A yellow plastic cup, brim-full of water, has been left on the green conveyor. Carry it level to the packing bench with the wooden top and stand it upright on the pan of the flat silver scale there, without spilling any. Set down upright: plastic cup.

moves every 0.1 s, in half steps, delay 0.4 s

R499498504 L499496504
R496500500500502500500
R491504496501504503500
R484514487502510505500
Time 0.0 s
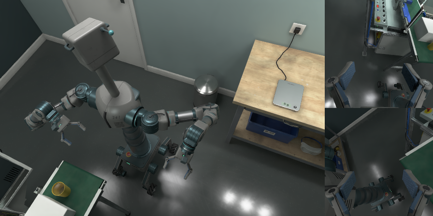C560 R363780375564562455427531439096e279806415 L489784326454562437412479543096e541801416

R471524476503518508500
R461536463505524509500
R451546455506528511500
R444552450506530513500
R443554447506530513500
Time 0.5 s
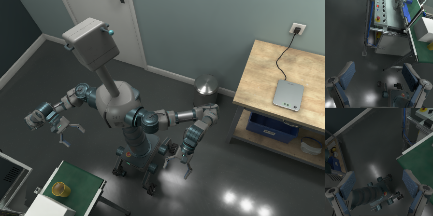C560 R361782372560565452423529443096e278806416 L488784326454562437412479543096e541801416

R444554446506530513500
R444554446505532515500
R444556446505532515500
R446556446506532513500
R448558447506532513500
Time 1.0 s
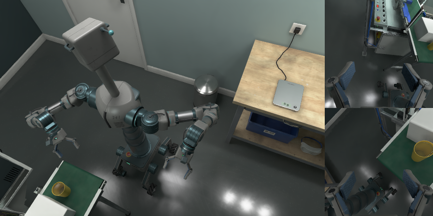C560 R348796358539573444409523467096e276809421 L488784326454562437412479543096e541801416

R450558448505530515500
R453554451505530515500
R459550456506530513500
R470544462506528513500
R479536470504524510500
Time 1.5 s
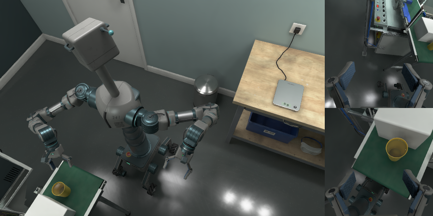C560 R333813343513580442401513496096e277812420 L488784326454562437412479543096e541801416

R486524481502516507500
R493512491500510504500
R496504499
R499500502499502502500
R499498502
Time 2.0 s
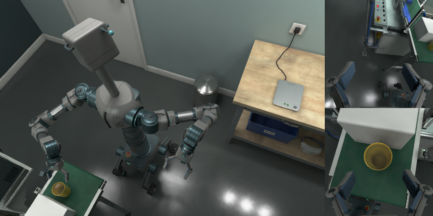C560 R325826332491584446402502520096e281815414 L488784326454562437412479543096e541801416

hold
hold
hold
hold
R500494506
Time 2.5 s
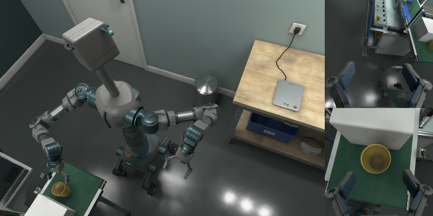C560 R324827330487583447403500523096e282815413 L488784326454562437412479543096e541801416

hold
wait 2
R500506496
R503516488
R502530479
R498540473
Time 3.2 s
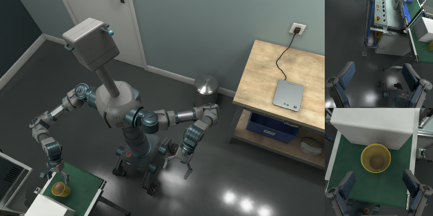C560 R324827331487583446403500523096e282815413 L488784326454562437412479543096e541801416

R494544472
R493544474
R494540476
R495530481498500499482
R494520489
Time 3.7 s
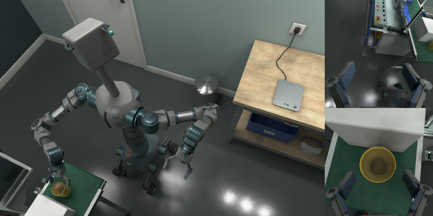C560 R324835325487584447403500523096e284818412 L489784326454562437412479543096e541801416

R497510497
R498502499500500500500
hold
hold
R499496504500500500483
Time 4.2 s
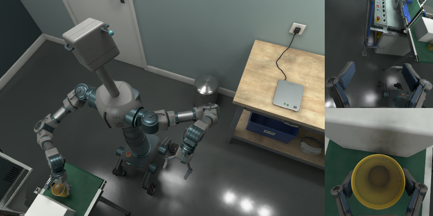C560 R323844320487584447403500523081e286823411 L488784326454562437412479543096e541801416

hold
hold
R499498502
hold
hold
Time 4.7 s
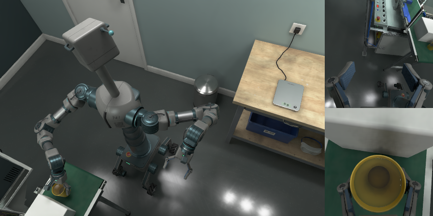C560 R323844319487584447403500523071e286823411 L488784326454562437412479543096e541801416

R501498503498500499490
R499496502
R499492502
R501482503
R500468504
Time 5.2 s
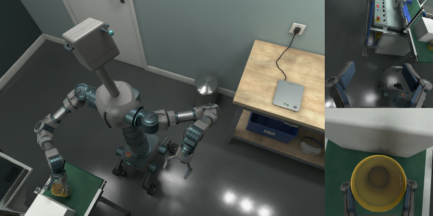C560 R323844319487584447403499523068e286823410 L488784326454562437412479543096e541801416

R503456510
R505448515
R507446520
R510450528
R513454533
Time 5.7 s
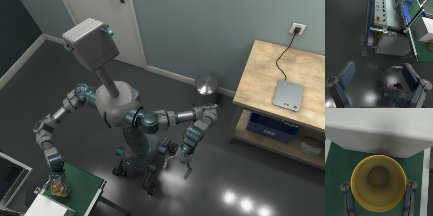C560 R323840320487584447403500523068e286821410 L488784326454562437412479543096e541801416

R515464538
R515470538
R514478536
R512484530
R507490520
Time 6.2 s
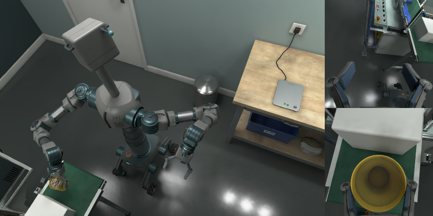C560 R326827327487583446403500523068e284815409 L488784326454562437412479543096e541801416

R504492512
hold
R500496504
hold
hold
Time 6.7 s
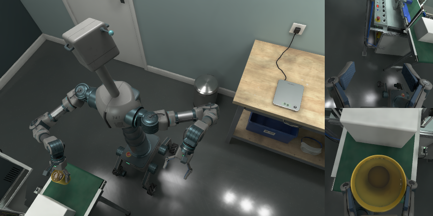C560 R329824333487583446403500523068e283814410 L488784326454562437412479543096e541801416

hold
hold
B500500502
B499502508
B498503517
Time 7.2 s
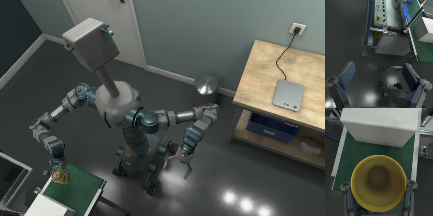C560 R329824333487584447403500523068e283814410 L488784326454562437412479543096e541801416

L503498503 B498505525
B497507533
B496508541
B495509549
B495510556
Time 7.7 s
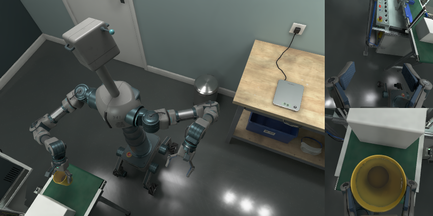C560 R334824330489584446402500520068e285814407 L493784329456562435411479540096e542801419

B494512561
B493513567
B493513572
B492514576
B492515579
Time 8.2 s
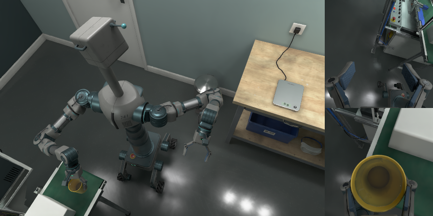C560 R359824319499584445400500502068e296814387 L516784346469562428405479523096e548801441

B491515582
B491515583
B492515582
B492515582
B491515581
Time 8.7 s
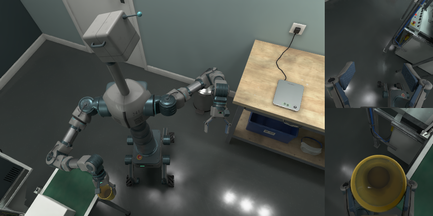C560 R402824310514584447403500474068e322814359 L546784380490562422402479496096e549801479

B492515580
B493514576
B493514572
B493513567
B493512563
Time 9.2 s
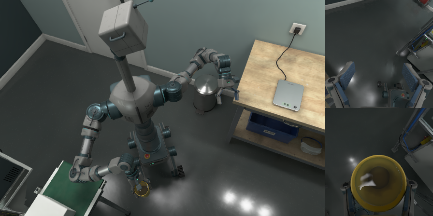C560 R450824315529584454416500446068e358814337 L565784425514562423408479466096e538801521

B494510555
B495509549
B496508542
B497506534
B498505525
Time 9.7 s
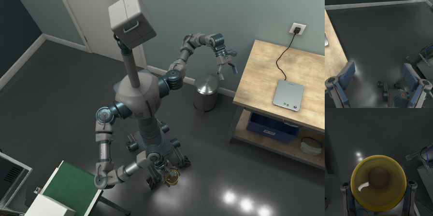C560 R487824330540584463432500426068e394814328 L571784466533562429420479444096e520801553

B499503517
B499502509
B500500505
B504499507
B508498513
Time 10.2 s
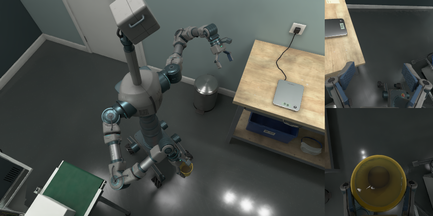C560 R504824341545584468443500418068e414814327 L569784487542562434428479434096e506801567

B511498521
B515498528
B519497535
B522496542
B525496549
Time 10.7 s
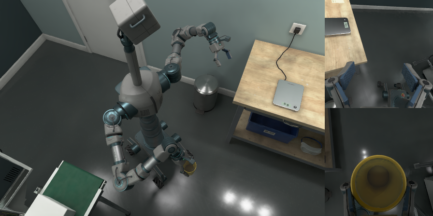C560 R509824342546583470446500416068e420814325 L569784490545562436431479431096e502801569

B528496554
B531495560
B533495565
B536495570
B538495573
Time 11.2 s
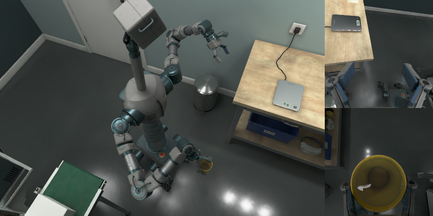C560 R532824345550584478459500409068e444814315 L568784500554562443442479421096e491801568

B540494577
B541494580
B542494581
B543495584
B544495584
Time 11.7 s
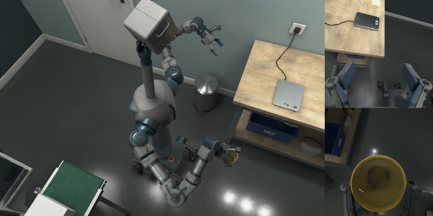C560 R568824357554584491484500401068e489814306 L563784516567562459464479409096e472801562

B544494584
B544494585
B543495584
B543495582
B541494579
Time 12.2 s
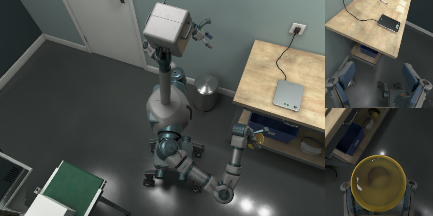C560 R606824382554584508515500401068e546814310 L552784533576562482494479402096e451801549

B539494576
B538495574
B536495570
B534495566
B531495561
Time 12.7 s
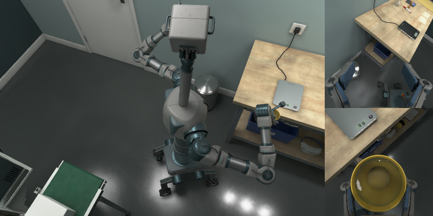C560 R634824419549584525545500411068e599814331 L537784545578562506524479405096e435801530

B528496555
B525496548
B522496543
B519497537
B515497529
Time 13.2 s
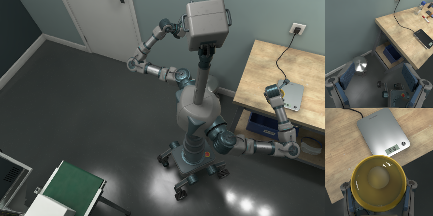C560 R647824456541584537567500426068e641814366 L520784552574562526548479415096e426801508

B512498522
B508498516
B504499508
hold
hold
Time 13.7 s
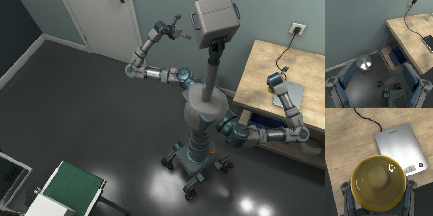C560 R650824474536584541575500434068e654814383 L513784554570562535558479421096e425801499

hold
hold
hold
hold
hold
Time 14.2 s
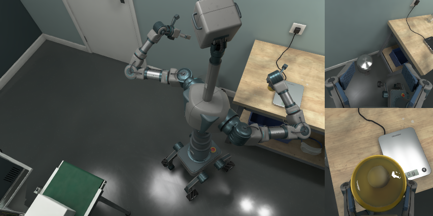C560 R651824476535584542577500436068e658814387 L511784553569562536560479423096e425801496

hold
R503496497
R508496497
R519498497500502500500
R529500498500504500500
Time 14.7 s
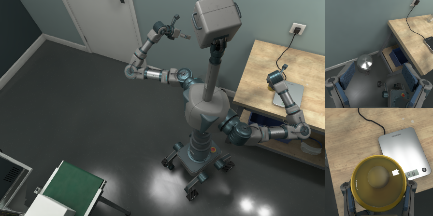C560 R651824476535584542577500436068e657814387 L511784554569562536560479423096e425801496

R541502499500504500500
R549502500500506500500
R556506501501506498500
R558508499501506498500
R558512499
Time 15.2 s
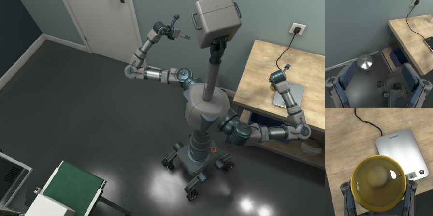C560 R656825477536584541576500435068e658814386 L511784554569562536560479423096e425801496

R558514501500504500500
R554518500500506500500
R549522500503506499500
R543526500501506498500
R535530499501506498500
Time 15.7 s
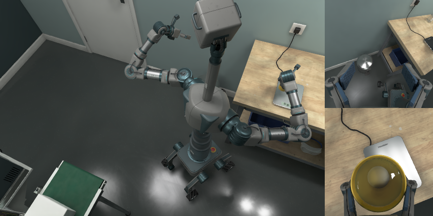C560 R672829478538584539573500431068e658815384 L511784554569562536560479423096e425801496

R524530499
R514528497500504500500
R508522497500504500500
R503516499500504500500
R499508497
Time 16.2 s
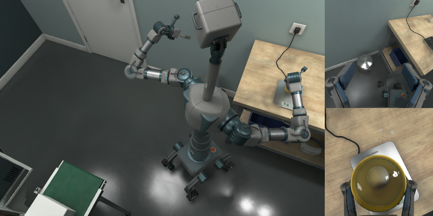C560 R684837479540584537569500427068e657817383 L511784554569562536560479423096e425801496

R497502497
hold
R499496497
hold
hold
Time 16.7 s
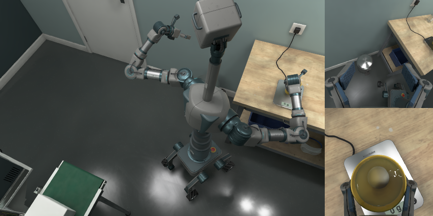C560 R686843479541584536567500425068e656820383 L511784554569562536560479423096e425801496

hold
R499496497
R499500497
R500502496
R498502495
